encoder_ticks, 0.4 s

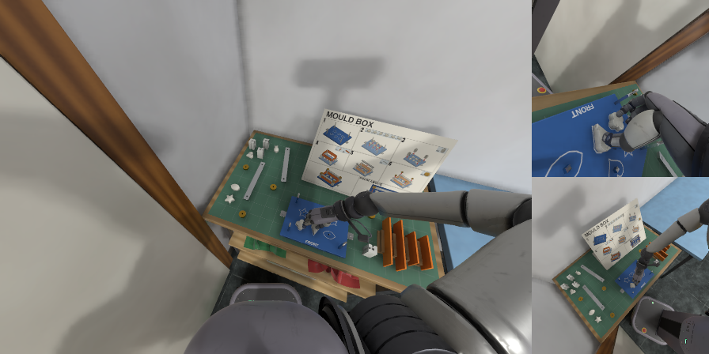R joints 127 60 9 117 -7 -31 -120, 342 -161 822, 0 18 -98, 1 98 18, 21, tips 12 16 104, 13 62 105, 6 36 62, -8 33 55. Torso joints 767. Base. Head 0 54. Camera 123 -3 1429, 58 0 -81, 0 -100 0
3496,2728,2148,3374,1972,1698,684,21,12,16,104,13,62,105,6,36,62,-8,33,55,767,0,0,2048,2047,2667

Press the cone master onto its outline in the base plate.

3420,2744,2202,3346,1980,1696,654,20,12,16,104,13,62,105,6,36,62,-8,34,55,766,0,0,2048,2048,2667
